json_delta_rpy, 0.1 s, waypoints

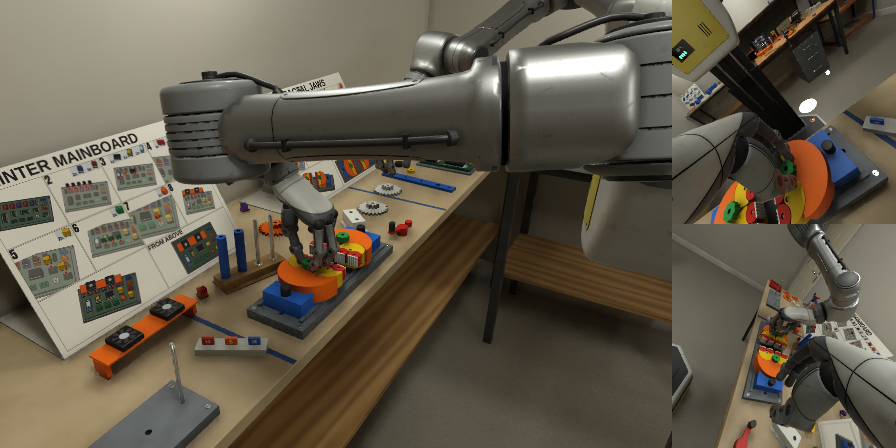R 500 -200 182, 0 0 -100, 34 94 0, 34, tips 14 25 134, 25 76 135, 7 76 135, -11 44 71. L 541 61 79, 0 -2 -100, 100 -2 0, 16, tips 16 -33 134, 26 -65 135, 6 -65 135, -11 -46 60. Base. Camera 98 682 533, 47 -76 -45, -85 -53 0

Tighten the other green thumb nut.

{"right": {"position": {"x": -0.5, "y": 0.7, "z": 0.9}, "rotation": {"roll": -0.1, "pitch": -0.2, "yaw": 0.4}, "thumb": {"thumb_x": 0.4, "thumb_y": 0.0, "thumb_z": -0.4}, "index": {"index_x": 0.0, "index_y": 0.8, "index_z": 0.1}, "middle": {"middle_x": 0.3, "middle_y": 1.1, "middle_z": -0.1}, "ring": {"ring_x": 0.0, "ring_y": 0.0, "ring_z": -0.5}}, "left": {"position": {"x": -0.4, "y": 0.2, "z": -0.1}, "rotation": {"roll": 0.8, "pitch": -0.2, "yaw": -24.2}, "grip": 0.01, "thumb": {"thumb_x": 0.0, "thumb_y": -2.0, "thumb_z": -1.1}, "index": {"index_x": -0.4, "index_y": 0.4, "index_z": -0.5}, "middle": {"middle_x": 0.0, "middle_y": 0.5, "middle_z": -0.5}, "ring": {"ring_x": 0.1, "ring_y": 1.3, "ring_z": 1.6}}, "base": {"forward": -0.1, "left": 0.7, "turn_left": 0.0}}
